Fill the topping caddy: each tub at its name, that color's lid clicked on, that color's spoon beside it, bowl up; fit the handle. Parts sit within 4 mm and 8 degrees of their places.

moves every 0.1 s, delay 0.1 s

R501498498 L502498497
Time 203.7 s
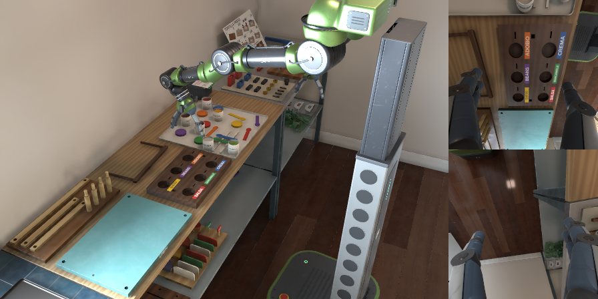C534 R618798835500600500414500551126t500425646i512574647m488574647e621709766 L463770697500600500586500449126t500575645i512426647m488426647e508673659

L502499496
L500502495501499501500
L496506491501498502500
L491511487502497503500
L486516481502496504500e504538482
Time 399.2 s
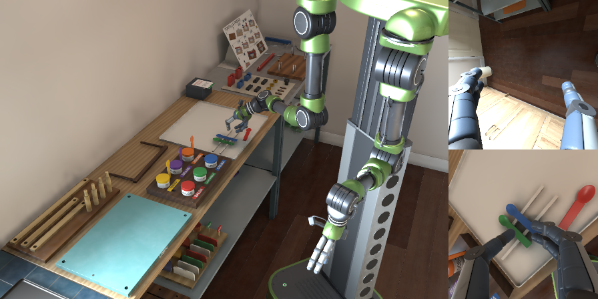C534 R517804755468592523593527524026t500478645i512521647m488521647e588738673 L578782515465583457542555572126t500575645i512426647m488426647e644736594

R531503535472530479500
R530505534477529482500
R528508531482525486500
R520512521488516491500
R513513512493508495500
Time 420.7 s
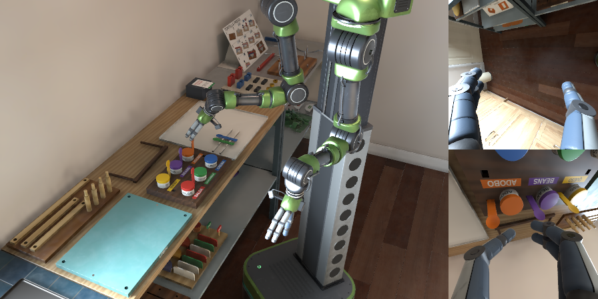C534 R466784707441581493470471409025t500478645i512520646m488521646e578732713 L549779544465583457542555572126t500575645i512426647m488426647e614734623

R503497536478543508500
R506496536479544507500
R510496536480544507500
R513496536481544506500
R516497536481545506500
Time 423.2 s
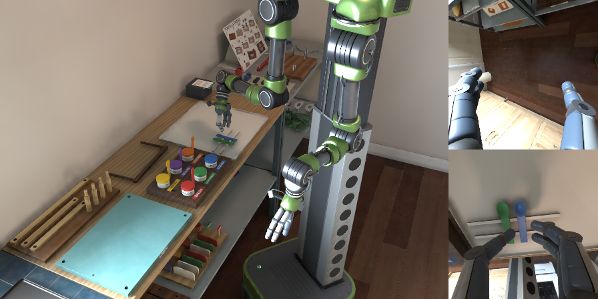C534 R502807758509600498544498590025t500478645i512520646m488521646e555735707 L549779545465583457542555572126t500575645i512426647m488426647e614734623

R501502500
hold
hold
hold
R501507500t500502500i500498500m500497500
R502514499t500504499
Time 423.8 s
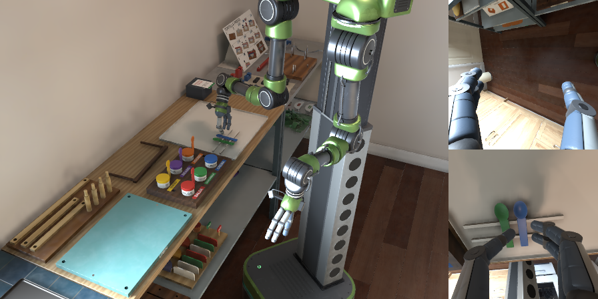C534 R502808758509600498544498590025t500478645i512520646m488521646e555735707 L549779545465583457542555572126t500575645i512426647m488426647e614734623

R502518499t500502500
R502516499t500504499i500497500m500498500
R501514500t500502500m500498500
R501511500t500504500i500496500m500496500
R501507500i500496500m500496500
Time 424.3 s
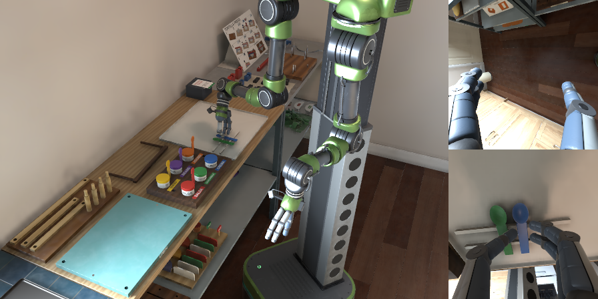C534 R503815758509600498544498590017t500483645i512517646m488517646e554735708 L549779545465583457542555572126t500575645i512426647m488426647e614734623

Rt500503500i500496500m500496500
Rt500499500i500496500m500496500
Ri500496500m500496500
Ri500501500m500496500
Rt500498501m500496500
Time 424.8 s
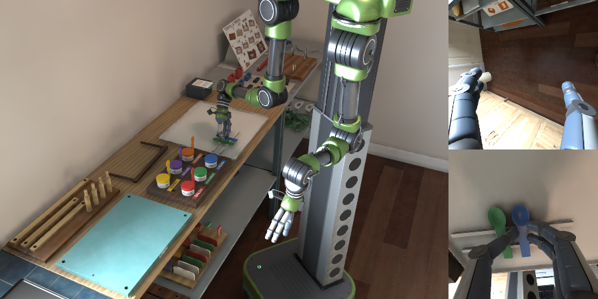C534 R503816758509600498544498590011t500485645i512513647m488512646e554735708 L549779544465583457542555572126t500575645i512426647m488426647e614734623

Rm500495500
Rm500495500
Rm500494500
Rt500504499i500496499m500496498
Rt500510496i500491497m500492496
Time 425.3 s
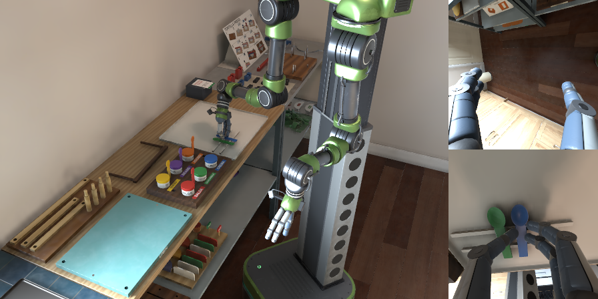C534 R503816758509600498544497590011t500483645i512514646m488508647e554735708 L549779545465583457542555572126t500575645i512426647m488426647e614734623

Rt500516493i500487495m500489494
hold
hold
R501495500
R501489500
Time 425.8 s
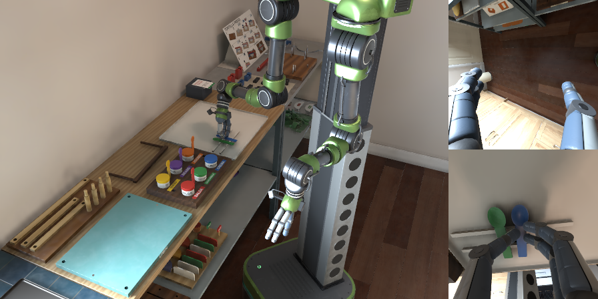C534 R503816758509600499544497590004t500487644i512508644m488507646e554735708 L549779545465583457542555572126t500575645i512426647m488426647e614734623

R500482500
R500478499
R501479499
R501482500
R501489500
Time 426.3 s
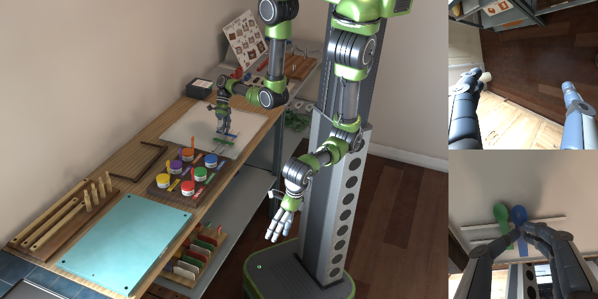C534 R503809758509600499544497590003t500487644i512508644m488507646e556735706 L549779545465583457542555572126t500575645i512426647m488426647e614734623

hold
R501498500
hold
hold
B499499500
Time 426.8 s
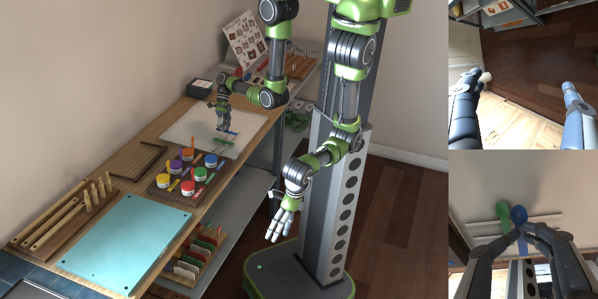C534 R503807758509600498544497590003t500487644i512508644m488507646e556735706 L549779545465583457542555572126t500575645i512426647m488426647e614734623

B493494500
B482485500
B475479500
B476480499
B486489499
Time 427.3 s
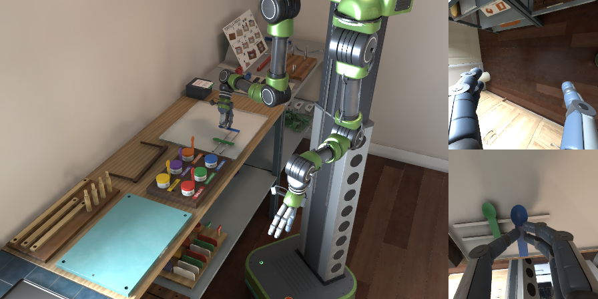C534 R507806766509600499543497590003t500487644i512508644m488507646e559735714 L553780553465583457542555572126t500575645i512426647m488426647e618733631

hold
hold
hold
hold
hold
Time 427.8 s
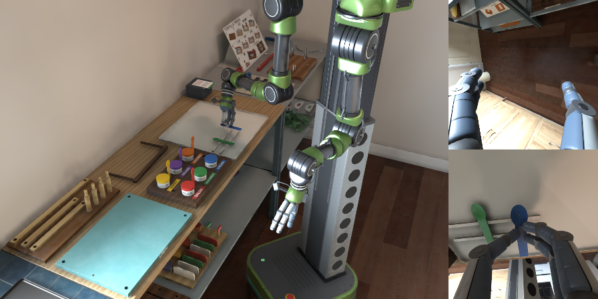C534 R508806768509600499544497590003t500487644i512508644m488507646e562735718 L553780554465583457542555572126t500575645i512426647m488426647e619734634

hold
hold
hold
hold
hold
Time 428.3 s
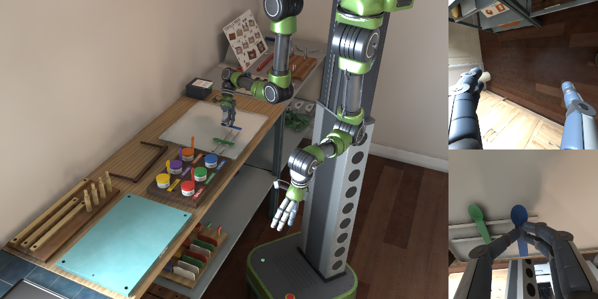C534 R509807770509600498544498590003t500487644i512508644m488507646e561735718 L554779557465583456542556572126t500575645i512426647m488426647e619734635

hold
hold
R501501499502494500500
R500503497505487500500
R498503494510476500500
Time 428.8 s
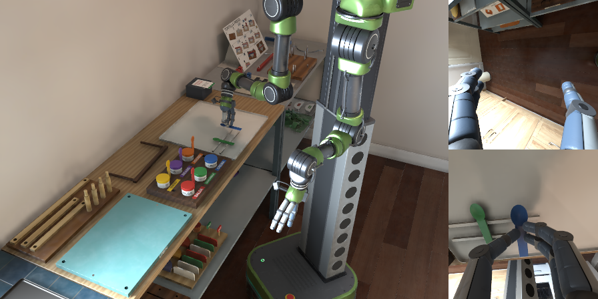C534 R508807769509600500540496591003t500487644i512508644m488507646e561735718 L554779556465583457542555572126t500575645i512426647m488426647e619734634

R496502492513467501500
R493499492515460501500
R490496493515456501500
R486493495514454501500
R484490496513453501500
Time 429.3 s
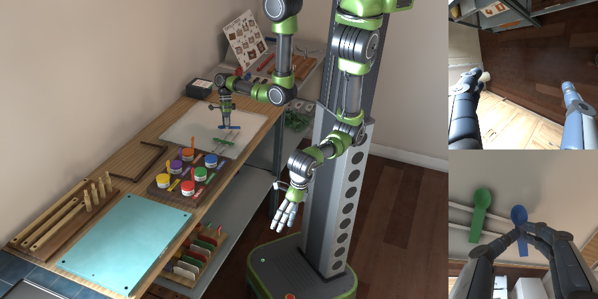C534 R504807766499597526481475595003t500487644i512508644m488507646e566735714 L554779556465583457542555572126t500575645i512426647m488426647e619734634

R482488495512453500500
R482485494512453499500
R481483492511452498500
R481482490510452497500
R481482487509452495500
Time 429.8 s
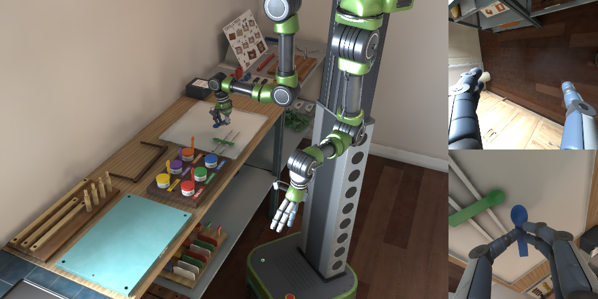C534 R496801764480592534429462559003t500487644i512508644m488507646e570735714 L554779556465583457542555572126t500575645i512426647m488426647e619734634

R482481486509453493500
R483481484508453492500
R486481483508453491500
R488482482508453489500
R491482482509454487500
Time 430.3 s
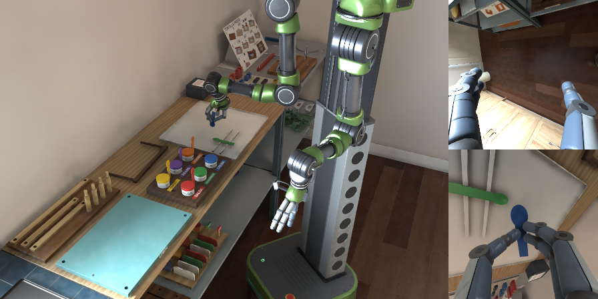C534 R488793757468591527405469491003t500487644i512508644m488507646e572735715 L554779556465583457542555572126t500575645i512426647m488426647e619734634

R493482482510454485500
R496483482510455484500
R499484483511456483500
R501485484512457482500
R502485486514457481500
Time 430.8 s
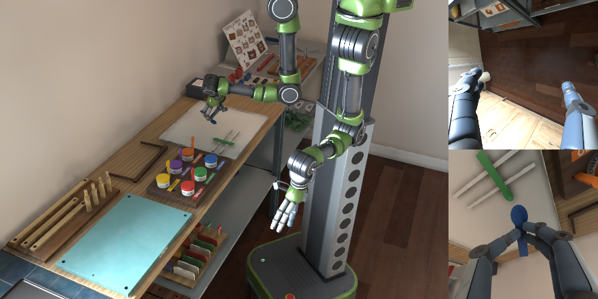C534 R486785749474594520430495429003t500487644i512508644m488507646e574734718 L554779556465583457542555572126t500575645i512426647m488426647e619734634

R503485487515458479500
R504485489516459479500
R503486490517460478500
R503487492519460479500
R502487492520461479500
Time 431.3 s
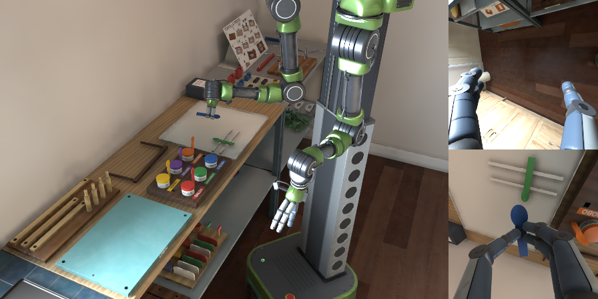C534 R487779744490594533496533406003t500487644i512508644m488507646e577734722 L554779556465583457542555572126t500575645i512426647m488426647e619734634

R501488492521462479500
R499488492523462479500
R497490491524462480500
R496491489524462481500
R494493486525462483500
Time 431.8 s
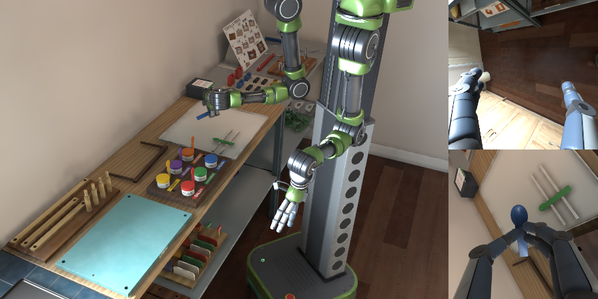C534 R487774741492582557553552433003t500487644i512508644m488507646e581733727 L554779556465583457542555572126t500575645i512426647m488426647e619734634

R494495483525462484500
R493499479526462485500
R493502476525461485500
R495507472525461486500
R497511469524460487500
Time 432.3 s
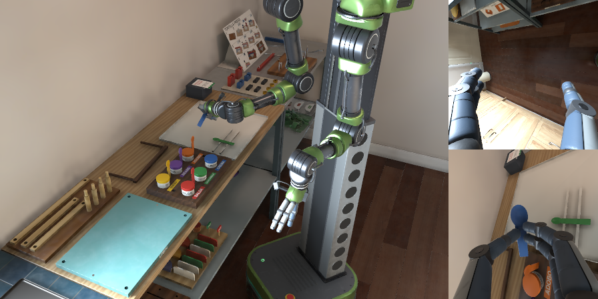C534 R483772733470560575588548497003t500487644i512508644m488507646e586730735 L554779556465583457542555572126t500575645i512426647m488426647e619734634

R502517466524459488500
R506522463522458488500
R513528462521458488500
R519533462520458487500
R524536466518460488500
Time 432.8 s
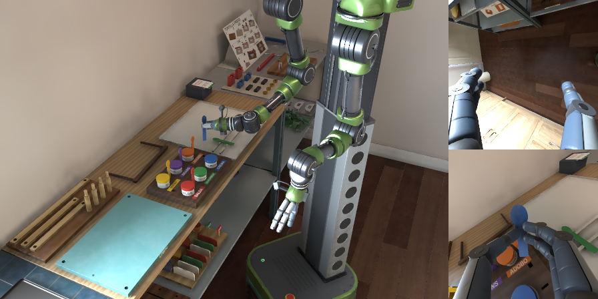C534 R484780716435543563575521563003t500487644i512508644m488507646e589726747 L554779556465583457542555572126t500575645i512426647m488426647e619734634

R526536472514465489500
R521533482509475492500
R513528491505486494500
R506518496
hold
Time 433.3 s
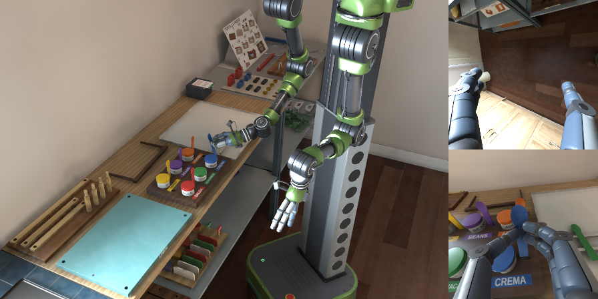C534 R492795706419543540544499590003t500487644i512508644m488507646e588723757 L554779556465583457542555572126t500575645i512426647m488426647e619734634

hold
hold
R500500501
hold
hold
hold
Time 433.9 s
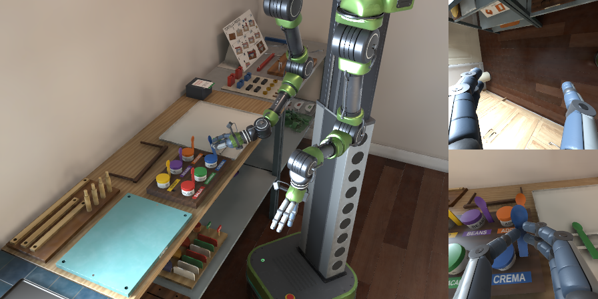C534 R492796706419543540544499590003t500487644i512508644m488507646e588723756 L554779556465583457542555572126t500575645i512426647m488426647e619734634

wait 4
R500501502499499500500
R500503504499498499500
R500504504
R500504503
R499504501500499499500
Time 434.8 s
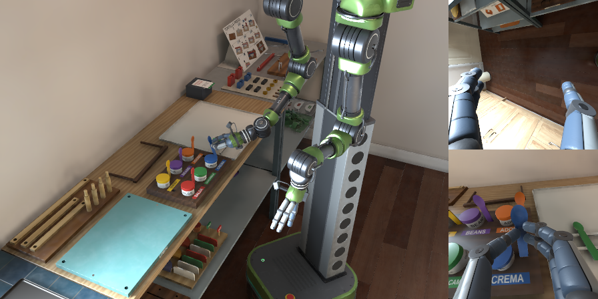C534 R492797707419544538542499591003t500487644i512508644m488507646e591723755 L554779556465583457542555572126t500575645i512426647m488426647e619734634

R499504501
R499504501500500500500
R500504500501500502500
R504504498504500508500
R509504496506500513500
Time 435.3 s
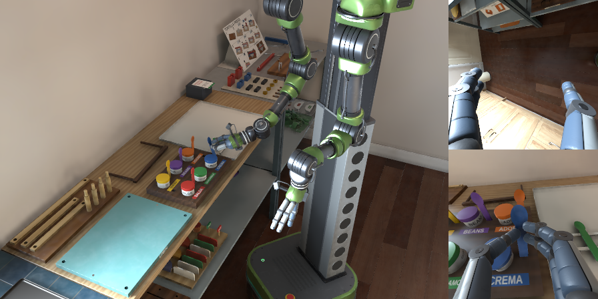C534 R492799707418544538542499591003t500487644i512508644m488507646e592723754 L554779556465583457542555572126t500575645i512426647m488426647e619734634

R512504494508500518500
R513505494508500519500
R511508495508500517500
R509510496506500514500
R506510497504501509500
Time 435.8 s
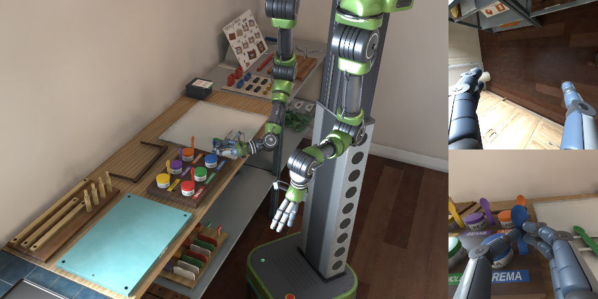C534 R496801705410518541542499591003t500487644i512508644m488507646e572727755 L554779556465583457542555572126t500575645i512426647m488426647e619734634

R504509498
hold
hold
R500501501
hold
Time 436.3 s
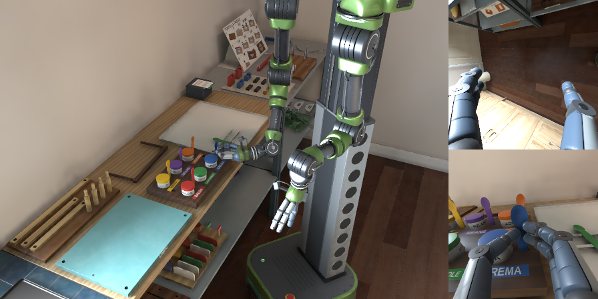C534 R497804705410511542542500591003t500487644i512508644m488507646e567730750 L554779556465583457542555572126t500575645i512426647m488426647e619734634

hold
Rt500512495
Rt500508497i500497499m500494497
Rt500501500i500504501m500502499
Rt500496501i500508502m500509500
Rt500494502i500509502m500509500
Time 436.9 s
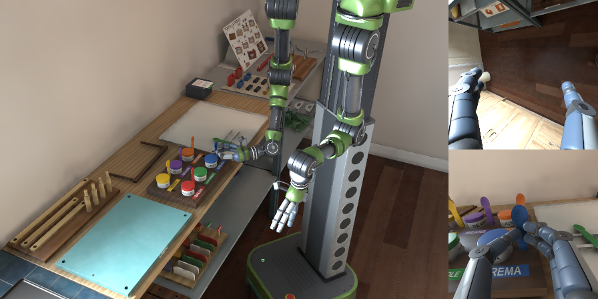C534 R497804705410511542542499591006t500487644i512511645m488509646e567730750 L554779556465583457542555572126t500575645i512426647m488426647e619734634

Ri500506502m500508501
R501499500t500495501i500505501m500506501
R504498498t500496500i500505500m500505500
R508497497i500504500
R512496495t500498500
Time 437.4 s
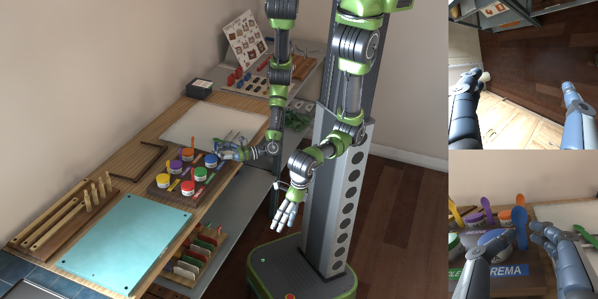C534 R498803704410511542542499591022t500480645i512519647m488519647e567730750 L554779556465583457542555572126t500575645i512426647m488426647e619734634

R513495494m500501500
R512494495
R510491496
R508480497
R506467498500500500500t500499500m500501500
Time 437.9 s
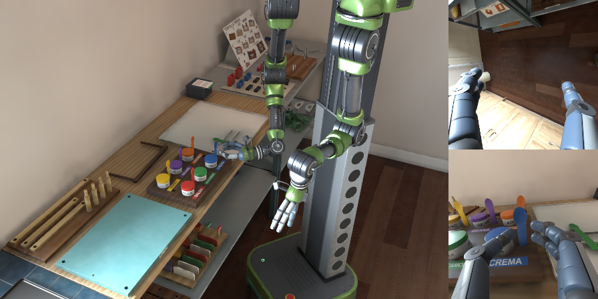C534 R502801702410512542542499591025t500479645i512520647m488520646e560730752 L554779556465583457542555572126t500575645i512426647m488426647e619734634

R504452499497500499500
R503444501493502499500
R502450506483507495500
R503464511473513492500
R504480514465519489500
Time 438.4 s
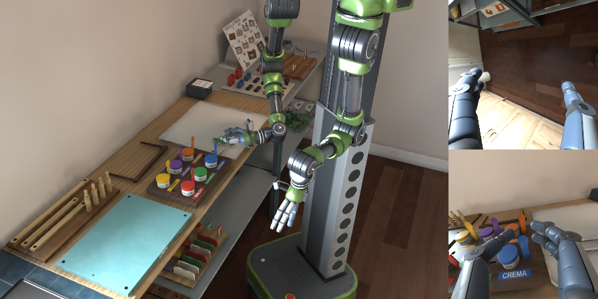C534 R504780704414525545549512586026t500478645i512520647m488521646e559723767 L554779556465583457542555572126t500575645i512426647m488426647e619734634

R506491514461524487500
R507499513460527488500
R508503512461529489500
R507505510462531491500
R506505508463533493500
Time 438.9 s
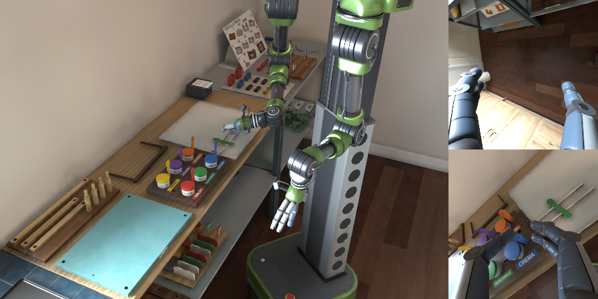C534 R507780709439563547578539549026t500478645i512520647m488521646e567720770 L554779556465583457542555572126t500575645i512426647m488426647e619734634

R504506505464535495500
R502507503465536497500
R499508502466537499500
R497508501467538500500
R494509499468539502500
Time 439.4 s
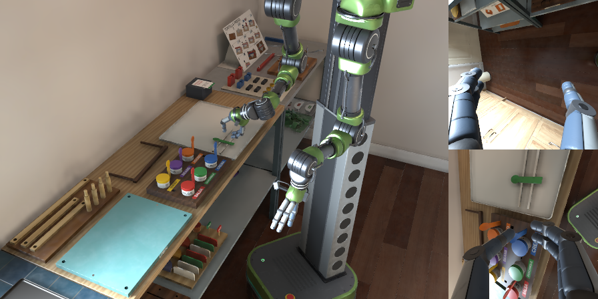C534 R509783711466589530588541478026t500478645i512520647m488521646e583721764 L554779556465583457542555572126t500575645i512426647m488426647e619734634

R490509497469539503500
R486509496469539504500
R483508496470540506500
R479507495471540507500
R476505495471540508500
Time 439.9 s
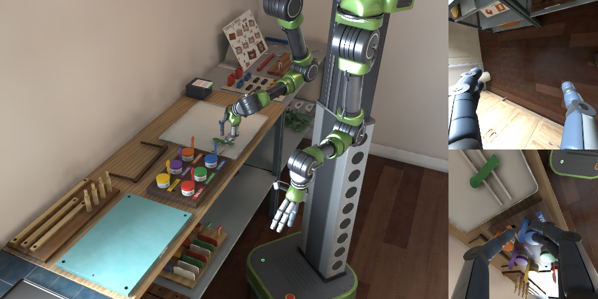C534 R503788709471596503554519418026t500478645i512520647m488521646e593724750 L554779556465583457542555572126t500575645i512426647m488426647e619734634

R471502497472541509500
R468499500473541509500
R465497503474542510500
R463496505474542510500
R460494510475543511500
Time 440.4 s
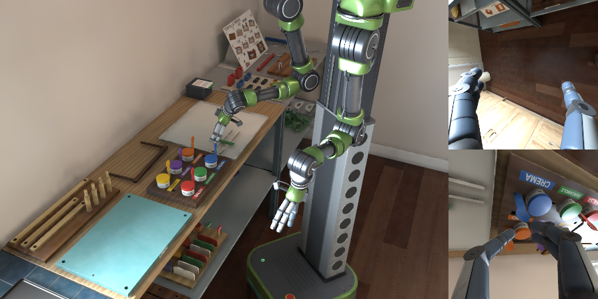C534 R490788707454588487494482402026t500478645i512520647m488521646e592728736 L554779556465583457542555572126t500575645i512426647m488426647e619734634

R459492514476543511500
R460491520477544510500
R462490524478544510500
R467490530478544509500
R474490535479545508500
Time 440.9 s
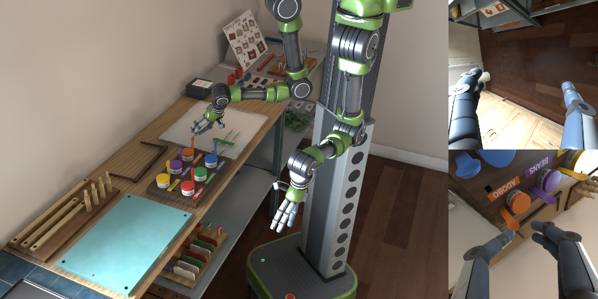C534 R470784716433574497440444443026t500478645i512520647m488521646e582733723 L554779556465583457542555572126t500575645i512426647m488426647e619734634

R486490538479545507500
R497489539480545506500
R508489535481543506500
R514490530482539505500
R517492524484533503500
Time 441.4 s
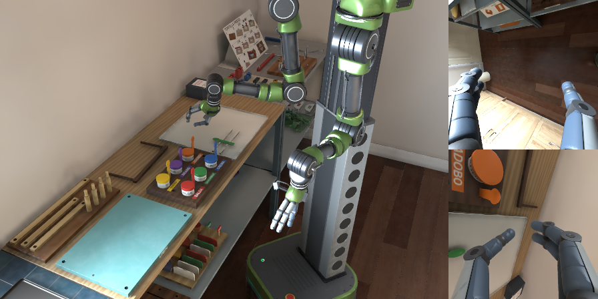C534 R467780731431570519429430503026t500478645i512520647m488521646e579734719 L554779556465583457542555572126t500575645i512426647m488426647e619734634

R517493520486529502500
R521493520486531501500
R525494521484536501500
R529496523481541499500
R532499523479543498500
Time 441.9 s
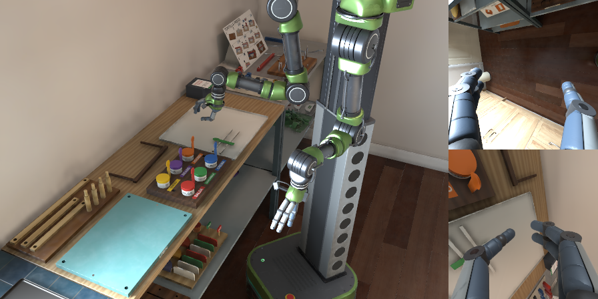C534 R476777741443575534445435553026t500478645i512520647m488521646e582733716 L554779556465583457542555572126t500575645i512426647m488426647e619734634

R533502521478544496500
R532505518478545495500
R529508513477545493500
R526510510476544492500
R522512507474542490500
